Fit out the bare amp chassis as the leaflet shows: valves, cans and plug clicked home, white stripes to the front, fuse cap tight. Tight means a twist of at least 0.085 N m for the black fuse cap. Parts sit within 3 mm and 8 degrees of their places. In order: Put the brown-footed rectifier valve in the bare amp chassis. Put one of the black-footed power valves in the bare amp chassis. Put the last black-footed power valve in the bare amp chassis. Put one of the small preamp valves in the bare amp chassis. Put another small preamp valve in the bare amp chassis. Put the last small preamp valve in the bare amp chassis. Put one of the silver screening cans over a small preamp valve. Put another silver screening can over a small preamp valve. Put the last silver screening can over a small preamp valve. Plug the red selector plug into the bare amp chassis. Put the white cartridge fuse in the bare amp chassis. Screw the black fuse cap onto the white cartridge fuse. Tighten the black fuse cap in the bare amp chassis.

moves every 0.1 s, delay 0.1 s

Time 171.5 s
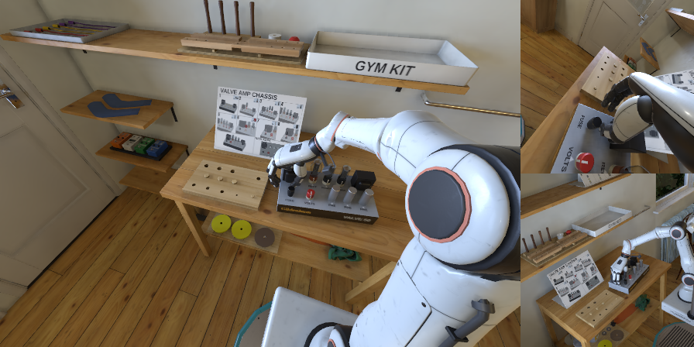C548 R522648367500600500405500532044t515533676i533598678m509598678r486557594l469555585e547539269 E519547

R498499485t507497501
R493499487t507501500
R489499492t506504500
R487499496t504507499
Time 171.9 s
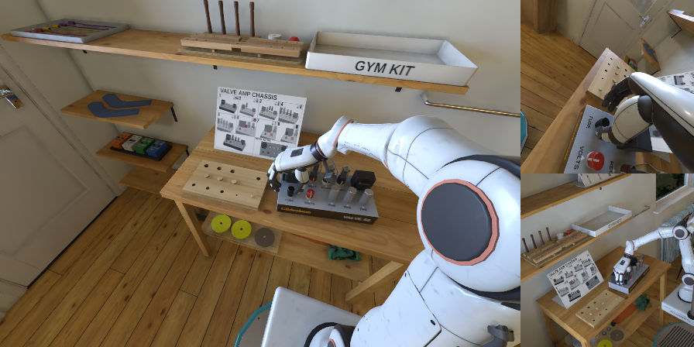C548 R519648363500600500405500532050t522527677i533598678m509598678r486557594l469555585e546537265 E519547

R486499502t502508499
R487499507t500510499
R491499512t497510499
R498499516t495507499
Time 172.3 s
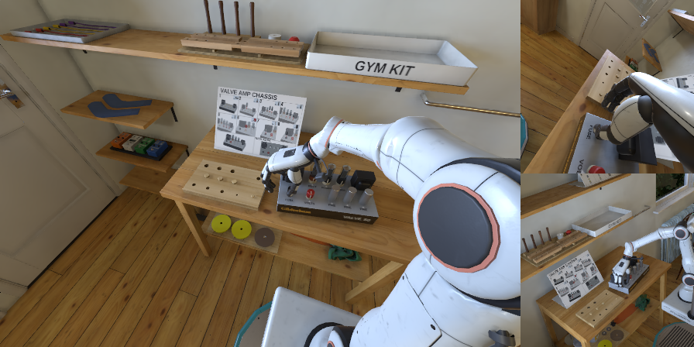C548 R514648365500600500406500533040t528536677i533598678m509598678r486557594l469555585e545538267 E519547

R506500516t493503499
R512500513t493499500
R516500506t493495501
R518500500t495492501
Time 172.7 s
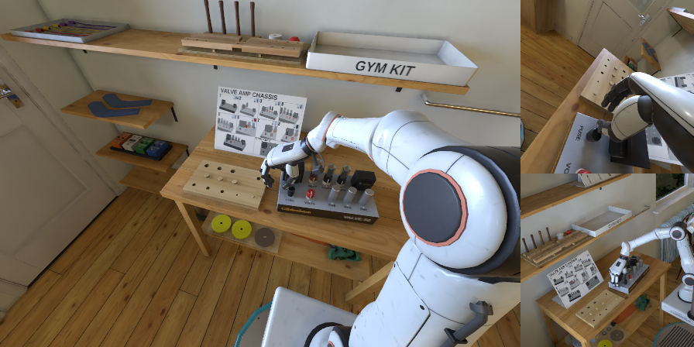C548 R516648370500600500405500533033t522544675i533598678m509598678r486557594l469555585e546539272 E519547

R517501494t498489502
R514501490t501489502
R509500486t504490502
R504500484t506493501
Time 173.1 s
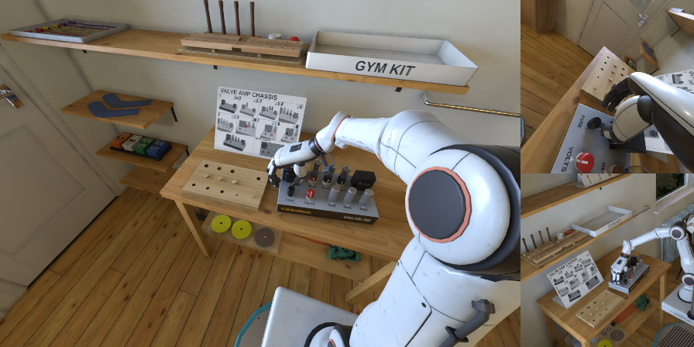C548 R522648368500600500405500532042t515535676i533598678m509598678r486557594l469555585e547538269 E519547

R497500485t507497501
R492500487499499500500t507501500
R489499491499497500500t505504500
R487499495500496500500t504506499
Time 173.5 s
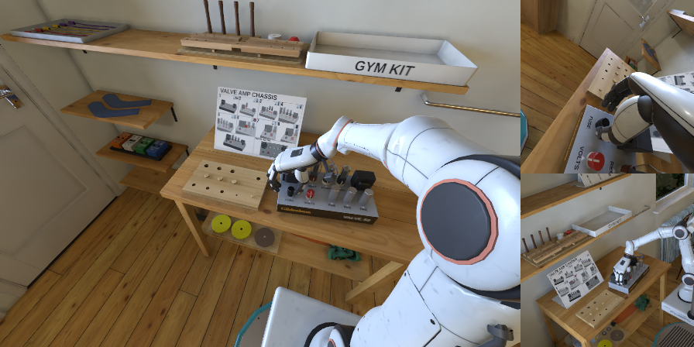C548 R520648363500600500405500531050t522527678i533598678m509598678r486557594l469555585e546538266 E519547

R486499500500495500500t501508499
R488499505500494500500t499509499
R492499510500494500500t497509499
R496499513500494500500t495508499
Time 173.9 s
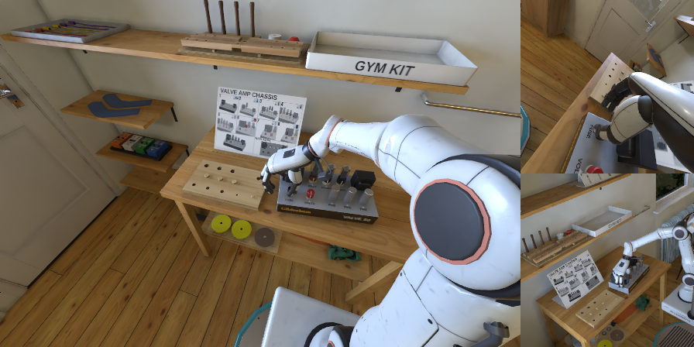C548 R514648363500600500403500524043t528533677i533598678m509598678r486557594l469555585e545538269 E519547

R503500514500494501500t492503499
R509500512501494501500t493498500
R514500507501494500500t494495501
R517500502500494500500t496493501
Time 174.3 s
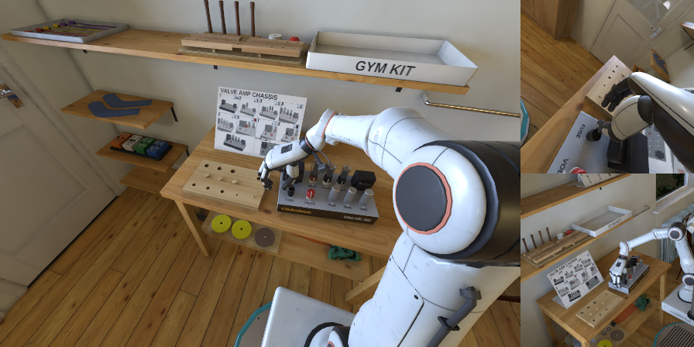C548 R515648368500600500401500515034t521543675i533598678m509598678r486557594l469555585e546541275 E519547

R517500496500494500500t498490502
R515501491500494500500t501489502
R511500487500494500500t503490502
R509500486499494500500t506493501
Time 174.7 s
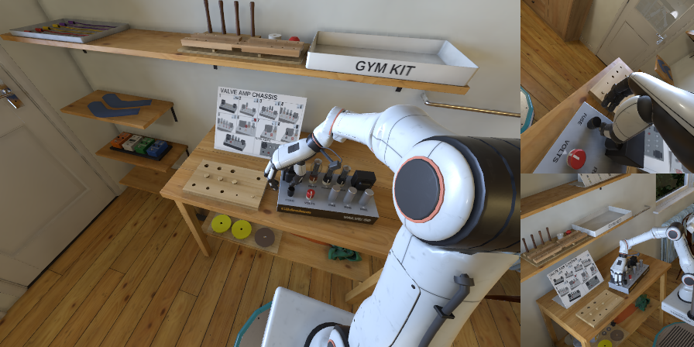C548 R521648367500600501400500506041t515535676i533598678m509598678r486557594l469555585e548541276 E519547

R512499490499495500500t507497501
R516499496500496500500t506500500
R512499499500497500500t502503500
Rt500504499
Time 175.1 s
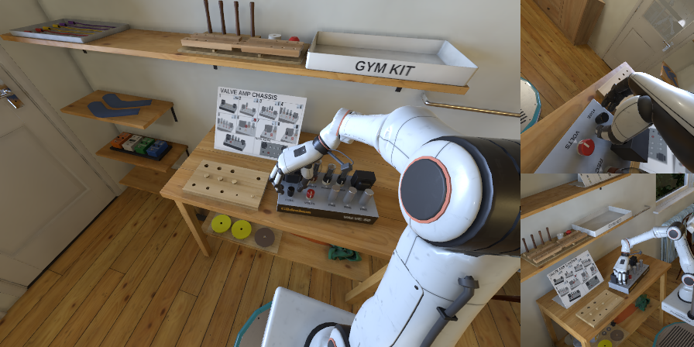C548 R526648364499600501400499498046t523531677i533598678m509598678r486557594l469555585e549541276 E519547

hold
hold
Rt499501500
R499500499
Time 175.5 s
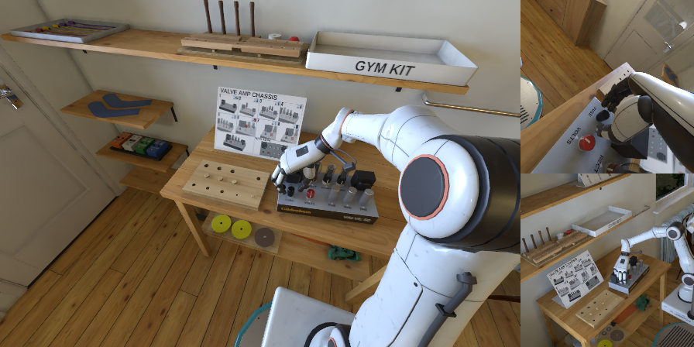C548 R527648364500600500400500498042t522534676i533598678m509598678r486557594l469555585e549541277 E519547

R492500499
R485499498
R487499493
R492499488500500500500
